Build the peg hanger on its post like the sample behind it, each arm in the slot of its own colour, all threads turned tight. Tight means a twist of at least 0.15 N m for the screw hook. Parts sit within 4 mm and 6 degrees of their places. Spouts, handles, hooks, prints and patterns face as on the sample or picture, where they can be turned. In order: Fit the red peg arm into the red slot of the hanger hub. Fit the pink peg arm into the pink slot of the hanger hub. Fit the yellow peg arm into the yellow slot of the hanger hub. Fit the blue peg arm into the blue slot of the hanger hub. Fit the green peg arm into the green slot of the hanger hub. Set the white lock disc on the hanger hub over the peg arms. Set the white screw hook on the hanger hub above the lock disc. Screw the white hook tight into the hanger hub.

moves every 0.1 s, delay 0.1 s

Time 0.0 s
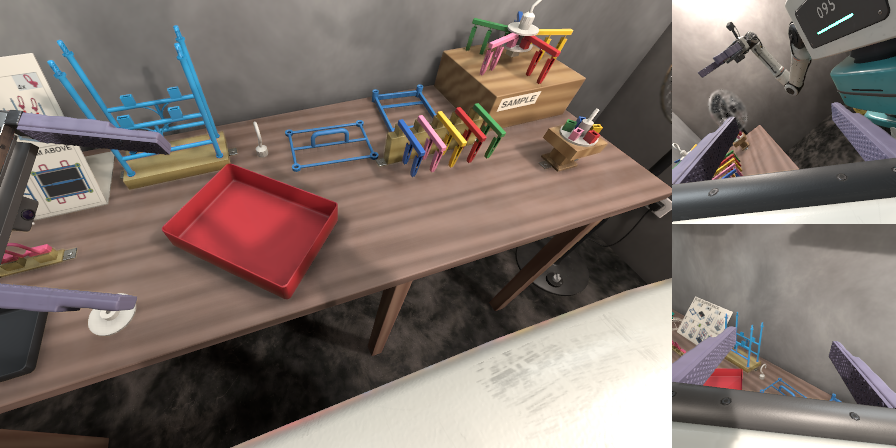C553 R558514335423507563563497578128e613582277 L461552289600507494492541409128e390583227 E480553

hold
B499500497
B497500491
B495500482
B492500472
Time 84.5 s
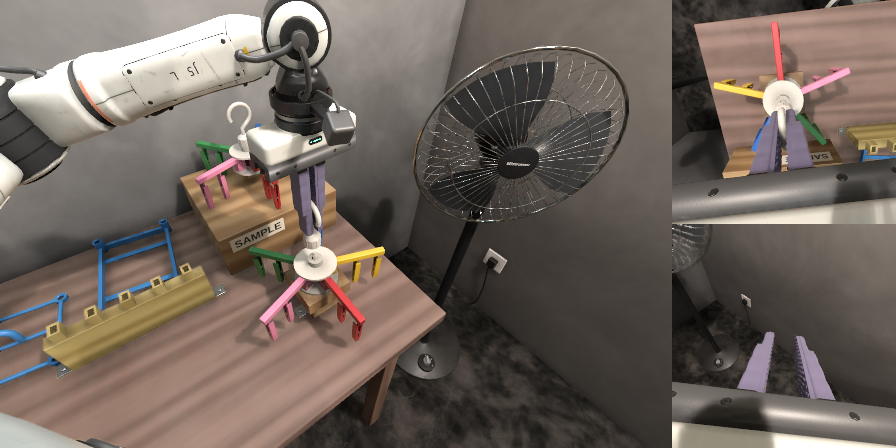C544 R665585278529564571592500461028e620544160 L491587335500600500422500438007e420536317 E518544

L502507499500501501500
L501506499
L500505500
L499505501
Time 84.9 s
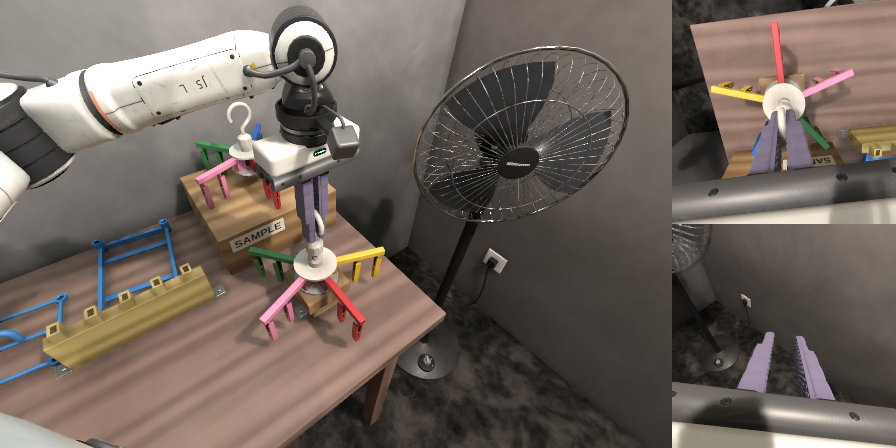C544 R665585278529564571592500461028e620544160 L492590335499600500421499439007e421538317 E518544

L500506500
L500507500
L500506500
L500506500
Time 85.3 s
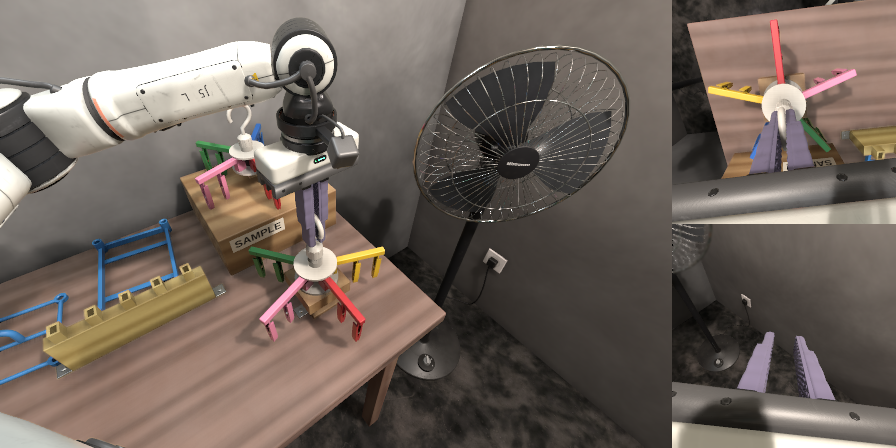C544 R665585278529564571592500461028e620544160 L492593335499600500421499439007e421539317 E518544

L500505500
L500503500
hold
hold
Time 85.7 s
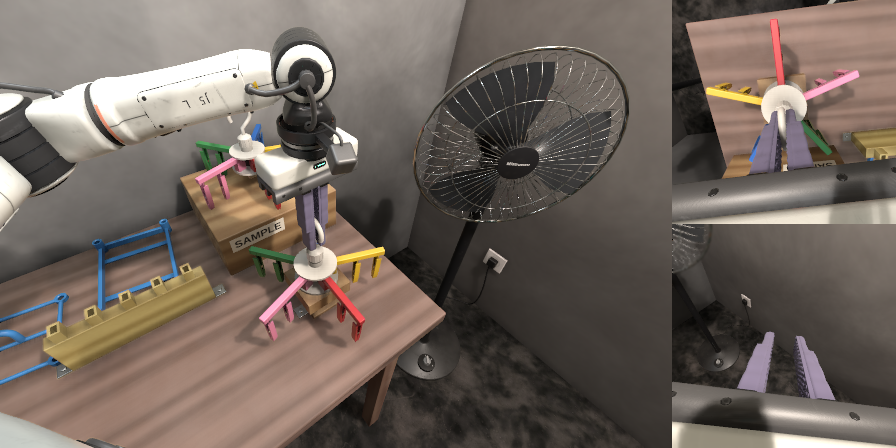C544 R665585278529564571592500461028e620544160 L492594335500600500421500439007e420540317 E518544

L500502500500523500500
L500502500500546500500
L500501500500554500500
L500501500500555501540
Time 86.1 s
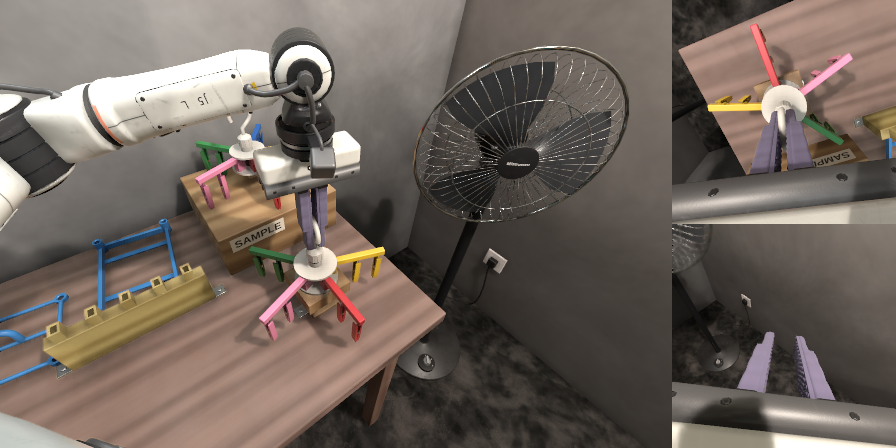C544 R665585278529564571592500461028e620544160 L492594335500600500405500468007e420540317 E518544

L500501500500556500540
L499501500500552500540
L499500500501532500540
L500499501501511500529
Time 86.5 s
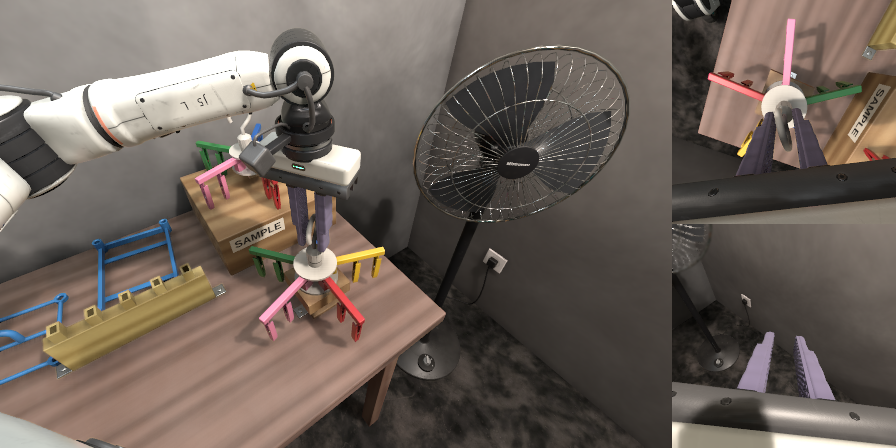C544 R665585278529564571592500461028e620544160 L491594335500600500415500552045e420540316 E518544

hold
hold
hold
hold
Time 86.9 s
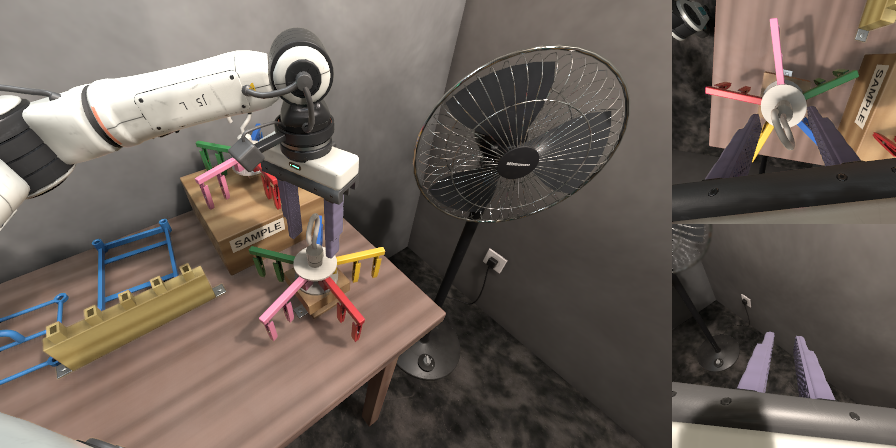C544 R665585278529564571592500461028e620544160 L491594335500600501417500556063e420540317 E518544

L519495504500494500500
L536489507500489500500
L536488500500488501500
L525491489500488500500
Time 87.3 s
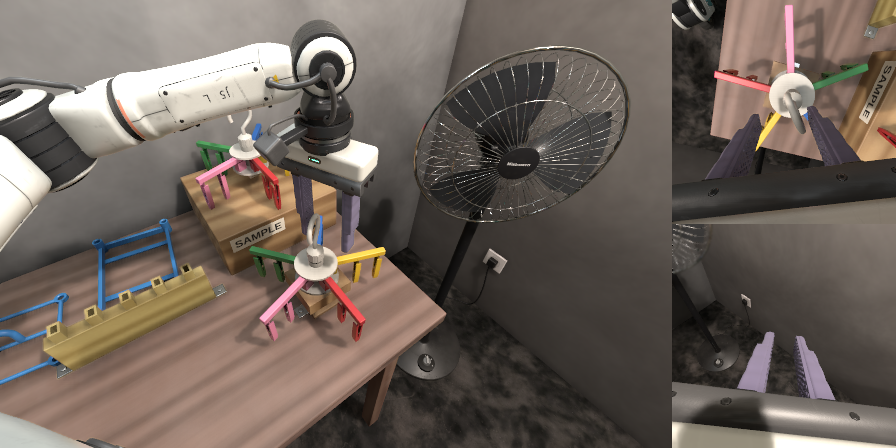C544 R665585278529564571592500461028e620544160 L499592337500600500413500549064e428539319 E518544

L511495478500488499500
L498497473500488499500
L485499479500487500500
L477501489499487500500
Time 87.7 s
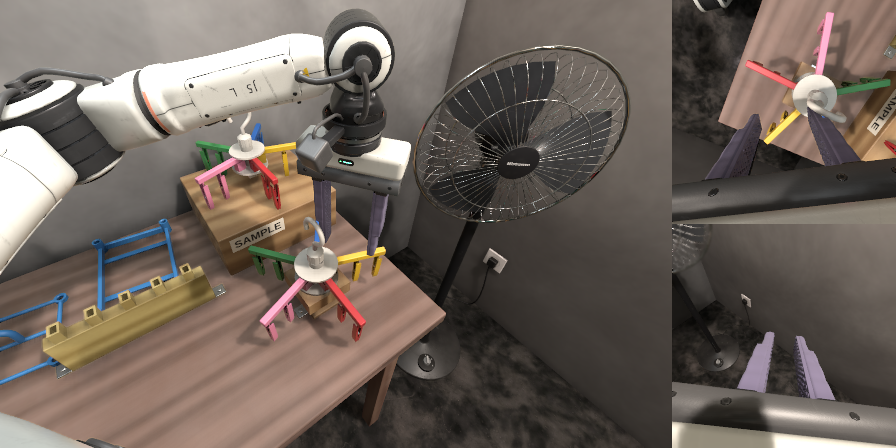C544 R665585278529565571592500461028e620544160 L505589329500600501405500532064e432538319 E518544

L476501508499488500500
L482501524499488500500
L494500533500487501500
L506501535500487501500
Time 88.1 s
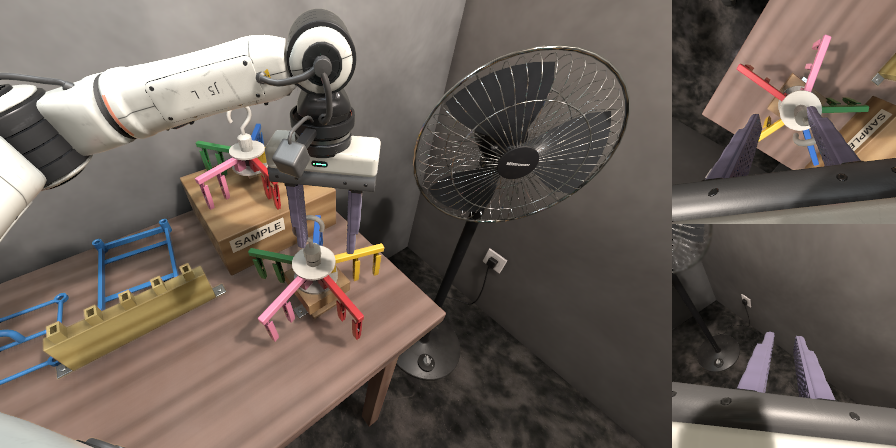C544 R665585278529564571592500461028e620544160 L496589331500600500401500514063e424538318 E518544

L518500527500488500500
L524501511501488500500
L522500493501488500500
L516500480501488500500e509498501
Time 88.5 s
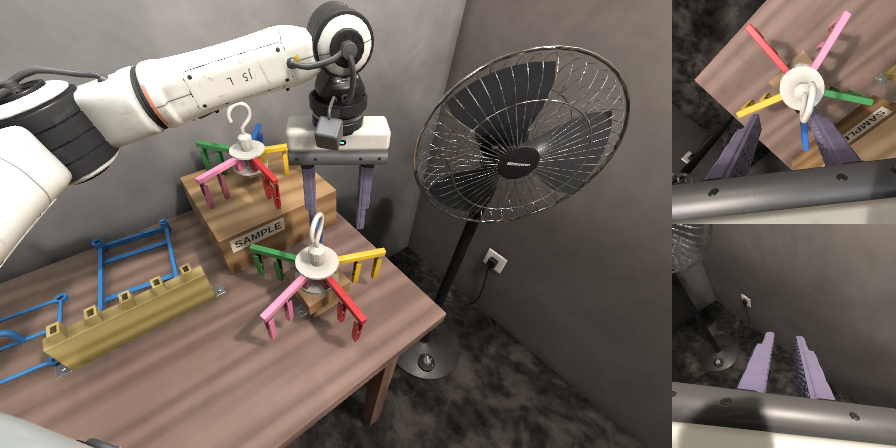C544 R665585278529564571592500461028e620544160 L503590341499600500400499491064e434537320 E518544

L503500474501488499500e495499500
L491500475500488499500e483500497
L479500490500488500500
L474500505499488500500
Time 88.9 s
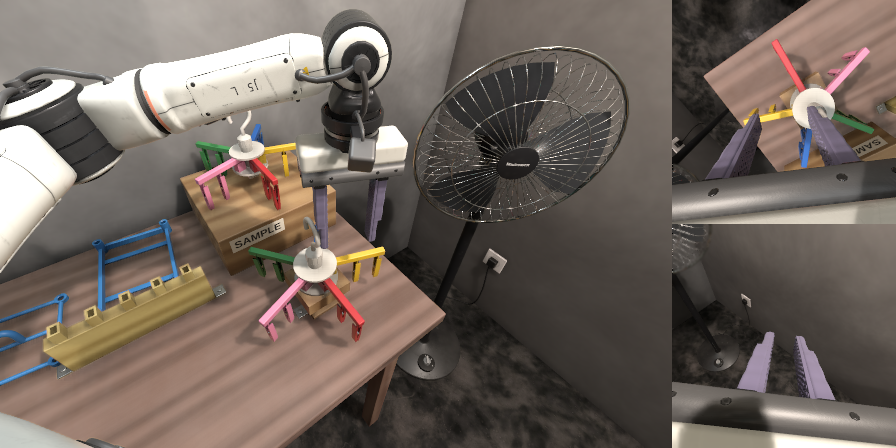C544 R665585278529564571592500461028e620544160 L503590332500600501404500474063e429537319 E518544

L476500520499487500500
L483500531500487500500
L497501534500488501500
L511500527500488500500
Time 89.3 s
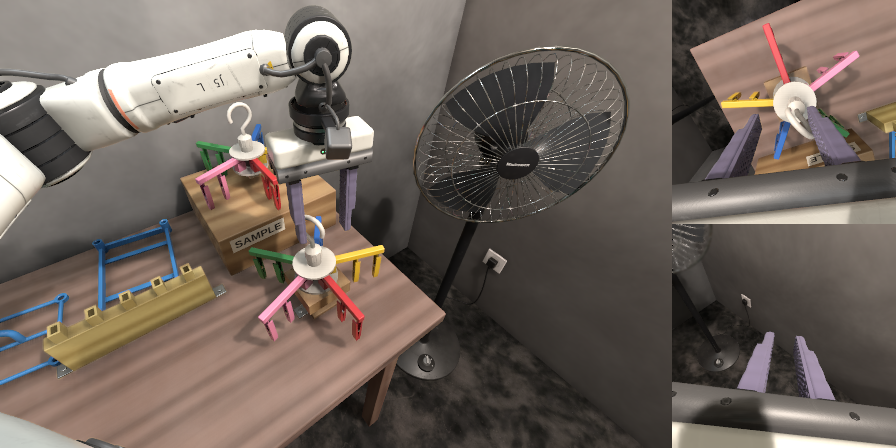C544 R665585278529564571592500461028e620544160 L494590341500600500411500455064e426537318 E518544

L522500511501488500500
L525500497501488500500
L520500483501488500500
L509500475500488500500
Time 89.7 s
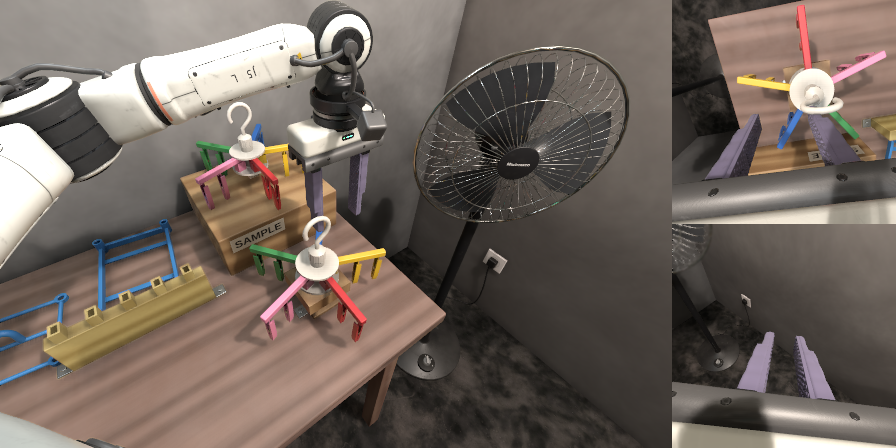C544 R665585278529564571592500461028e620544160 L503590344499600500420499439064e434537319 E518544

L493500476500488499500
L479500486500487499500
L470500501500487500500
L468500514499488501500
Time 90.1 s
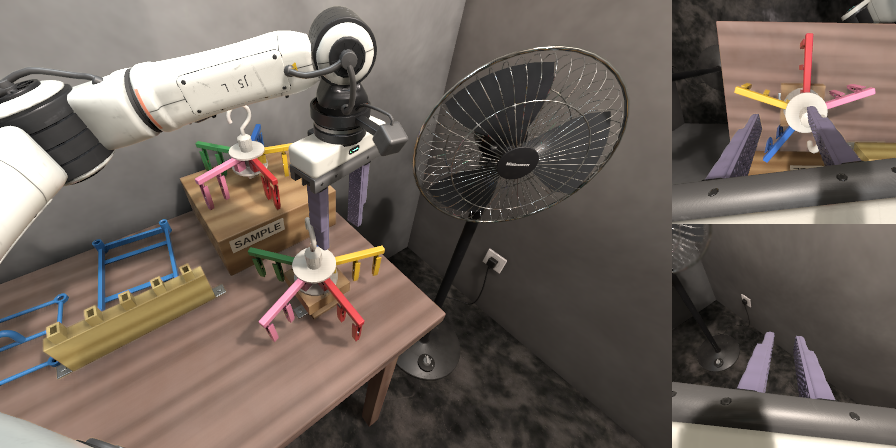C544 R665585278529564571592500462028e620544160 L499590336500600501433500425063e426538318 E518544

L477500525499488500500
L489501530500488500500
L506501524500488501500
L520500514500488501500
